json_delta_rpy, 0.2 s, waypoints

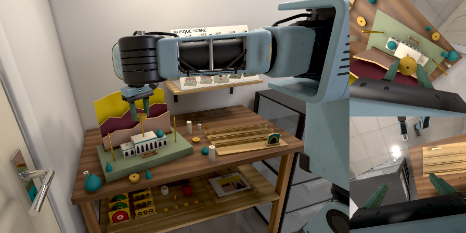R 341 -132 279, 0 0 -100, 0 100 0, 110. L 416 567 188, 0 -1 -100, -43 90 -1, 44. Base. Camera -337 633 513, 88 -23 -41, -28 -96 -5

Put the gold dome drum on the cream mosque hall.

{"right": {"position": {"x": 0.1, "y": -0.2, "z": 0.1}}, "left": {"position": {"x": 0.0, "y": 0.0, "z": -4.0}, "grip": 0.31}, "base": {"forward": 0.0, "left": 0.1, "turn_left": 0.0}}
